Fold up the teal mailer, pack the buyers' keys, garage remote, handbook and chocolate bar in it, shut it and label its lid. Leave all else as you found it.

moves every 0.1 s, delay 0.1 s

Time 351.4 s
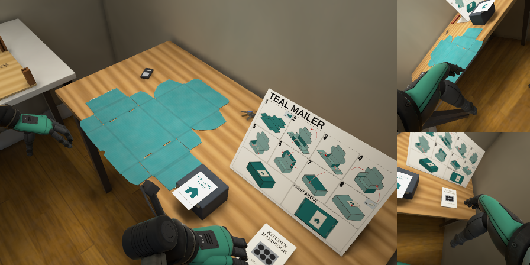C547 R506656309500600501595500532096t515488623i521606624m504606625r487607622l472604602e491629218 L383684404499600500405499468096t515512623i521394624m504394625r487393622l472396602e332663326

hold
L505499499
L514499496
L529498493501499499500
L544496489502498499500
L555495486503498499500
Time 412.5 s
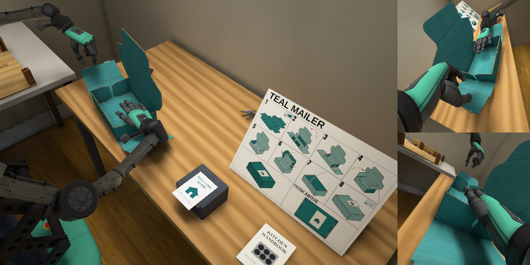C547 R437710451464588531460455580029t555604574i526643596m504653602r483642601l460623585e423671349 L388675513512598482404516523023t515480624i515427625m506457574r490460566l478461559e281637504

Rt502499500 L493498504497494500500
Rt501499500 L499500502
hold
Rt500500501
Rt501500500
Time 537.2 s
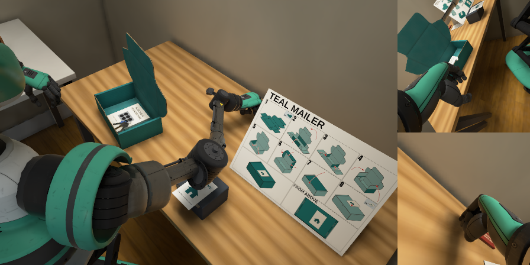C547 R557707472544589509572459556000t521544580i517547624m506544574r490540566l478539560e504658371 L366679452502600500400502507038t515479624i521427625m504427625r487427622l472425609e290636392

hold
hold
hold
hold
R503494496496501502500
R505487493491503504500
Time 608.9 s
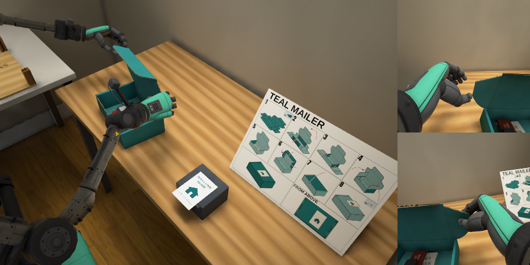C547 R472665440502564577593470522000t515540625i521554626m504553625r487553621l472550609e421658318 L423666519571563468439532428037t515479624i521428626m504428625r488427621l473425609e307613478

L512500481
L508500486
L505499491
L502500495
hold
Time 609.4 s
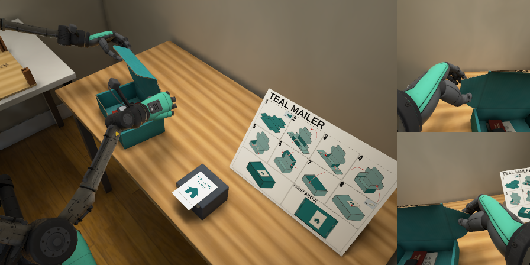C547 R472665440502564577593470522000t515540625i521554626m504553625r487553621l472550609e421658318 L427666512571563468439534429037t515479624i521428626m504428625r488427621l473425609e307615477

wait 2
Lt500495500i500506500m500505500r500505500l500504500
hold
Lt500495500i500506500m500505500r500505500
Lt499495500i500506500m500505500r500505500l500505500
Li500506500m500505500r500505500
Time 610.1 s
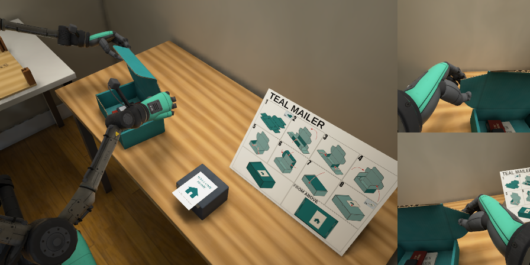C547 R472665440502564577593470522000t515540625i521554626m504553625r487553621l472550609e421658318 L427666512571562468439534428027t516475624i521433626m504433625r488432621l473429609e307615477

Lt500496500i500506500m500505500r500505500l500505500
Lt500496500i500507500m500505500r500505500l500505500
Lt500495500i500506500m500505500r500505500l500506500
Rt501521491m500498499r501495498 Lt500495500i500507500m500505500r500505500l500505500
Lt500495500i500507499m500505500r500505500l500506500
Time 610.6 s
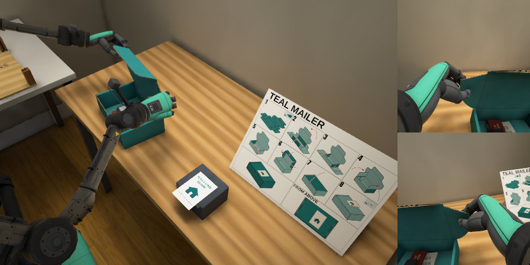C547 R472665440502564577593470522000t515540625i521554626m504553625r487553621l472550609e421658318 L427666512571562468439534429011t515468624i521443626m504441625r488440622l473437610e307615477

Lt500495500m500505500r500505500l500506500
Lt500495500i500501499m500505500r500505500l500506500
Lt500498500i500502500m500501500r500506500l500507500
Lt501491497i499506498m500501499r500507500l500506500
Lt501485494i499512496m501502498
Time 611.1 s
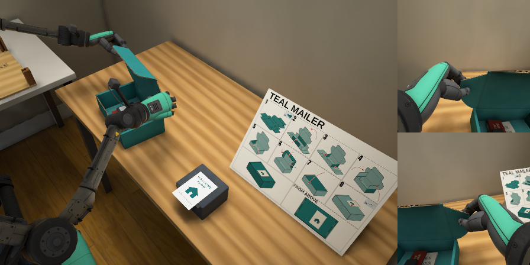C547 R472665440502564577593470522000t515540624i521554626m504554625r488553622l472550609e421658318 L427666512571563468439533428002t515464625i522446626m504447626r488447622l473445610e307615477

Lt502479491i498514494m501504497
Lr501503498
Lt502479492i498514495m500504499r501504498l500502500
hold
Li500514494r500502499
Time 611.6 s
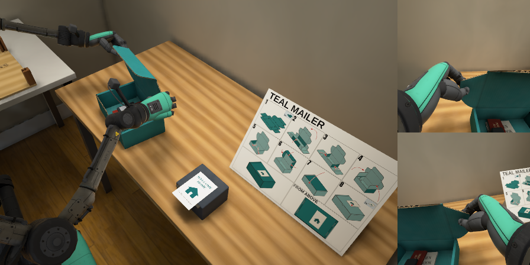C547 R472665440502564577593470522000t515540624i521554626m504554625r488553622l472550609e421658318 L427667512571563468438533429000t515462624i520448626m505449624r488452621l473450610e307615477

Lm500502499
R500499499500501500500 L500499500500499500500
R498500498501503499500 L499500498501496498500
R497500497502506497500 L498500497501494497500
R495501497502508496500 L497500496501492497500
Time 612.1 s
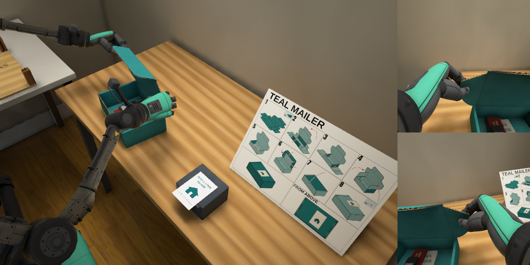C547 R472665439505563577593469520000t515540624i521553626m504554625r488553622l472550609e419660318 L427667512573562471441534427000t516462624i521448626m504448624r488452621l473451610e304619477

R495499497503510496500 L498498495502491497500
R495500497503511496500 L497499495502491496500
R495500497503511496500 L496499496502490496500
R492501498502514498500e478513514 L495499494500486498500e490550476
R489500498501519500500e476513519 L493498493498481499500e493549473
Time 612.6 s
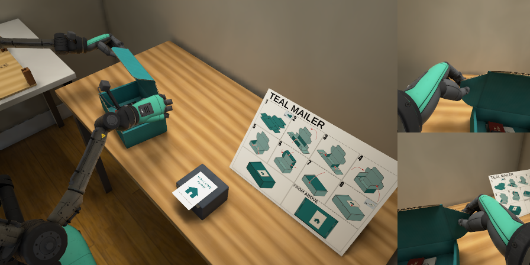C547 R470665438522559578593462502000t515540625i521553626m504554625r488554622l472550609e409667322 L425667510578560484454538420000t516462624i521449626m504448625r488452621l473451610e297640470

R486499498501521505500e482507524 L492497491495478501500
R485499499500522511500r501492496e493499526 L493498489491478503500
R485498501500521515500e502492527 L495497487487479505500t501480492m500505497r500501500
R485499503501519517500e506488528 L497497486484481506500
R486499505503517518500e507486527 L499498484482482505500
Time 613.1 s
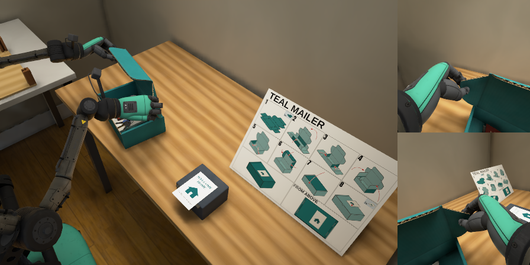C547 R464665437538562568593474472000t514540624i520553625m504554625r487555622l472550609e405668331 L421667506577563502481526405000t515462624i521449625m504447625r487451622l473451610e297652462

R486499507506516519500e507485526 L501497483481484502500i499512495r501504498
R486500508508516518500e504486525 L503498482480484499500
R485499509510517517500r501495497e495491526 L504498482481484497500
R485500510511518514500e489493527 L505498482483482495500
R485501511511518510500e491492525 L505499482487481493500
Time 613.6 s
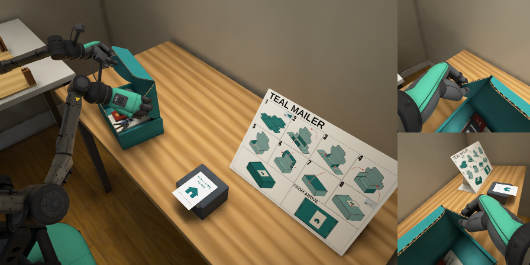C547 R458665439538566565583506445000t514540624i520553626m504554625r488552621l472550609e406662344 L420667499574567503510494401000t515462624i523450625m504448624r487450622l473451610e306656458

R485504508511516503500t502521491r500498499e497493514 L503502483492483490500
R483508503511512496500e496501503 L499506483498487486500
R482514497512507488500e493512488 L492511485505493482500
R480518493513502483500 L487515486510498479500
R481522491513499480500 L486518487512501478500
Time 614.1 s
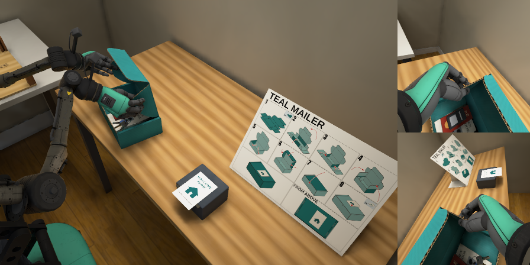C547 R452668441554553565567519429000t514540624i521553625m504554625r487553621l472550609e403662348 L419670493582554518532481407000t515463625i523450625m504449624r487451621l473451610e307664450

R483523492512498480500 L487519488513502478500m500502499r501503499
R487521494509498484500 L491516490511502482500
R491516496506498489500 L495511492508502487500
R495510499503499494500 L499505495e496507485
R498506500 L502501496501501496500e500504491
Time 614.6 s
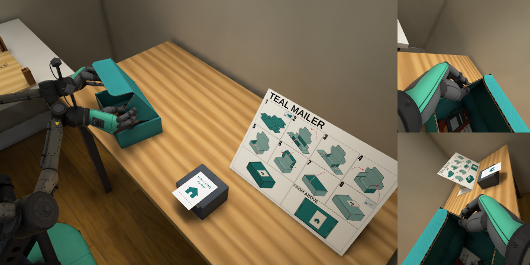C547 R445675437566523572572509431000t514540624i521553625m504554625r487553620l472550609e400668338 L412678489594524525528492404000t515463624i523450625m504449624r487451622l473451610e292670439

hold
hold
hold
Lt501487495i498507497m500502499r500502499
Lt500498500i500501500m500501500r500501500
Lt500501500i500499500m500499500r500499500l500499500
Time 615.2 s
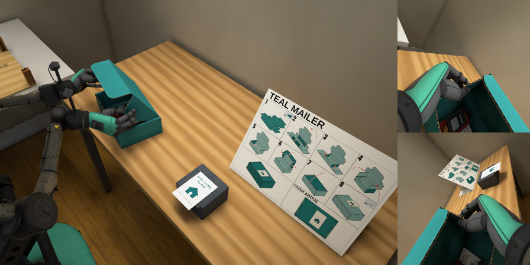C547 R444676437567520572572508431000t514540624i521553625m504554625r487553620l472550609e399669338 L412678489594522525528492404000t515463625i523450625m504449624r487451622l473451610e292671437

Lt500501500i500499500m500498500r500498500l500498500
Lt500502500i500497500m500497500r500497500l500497500
Lt500502500m500497500r500496500l500497500
Lt500507499i501487500m500492500r499489500l499490500
Rt503521491r501498499 Lt500511499i500482499m500487501r499479501l499482500
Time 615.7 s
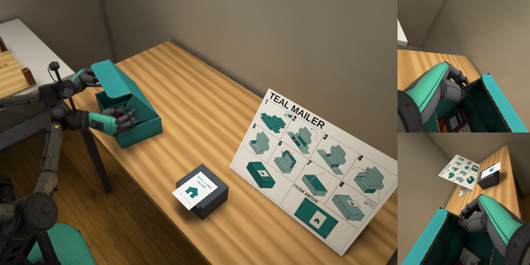C547 R444676437567520572572508431000t514540624i521553625m504554625r487553620l472550609e399669338 L412678488595521524527492404008t515467625i524444626m504444624r487445622l473447610e292671437

Lt500515500i498478498m500484501r500478499l499479500
Lt500517500i498482499m500479501r502474497l500483500
Lt500518500i498485500m500481500r502485499l500480499
Lt500516500i499488501m500483500r501487500l501485500
Lt500509500
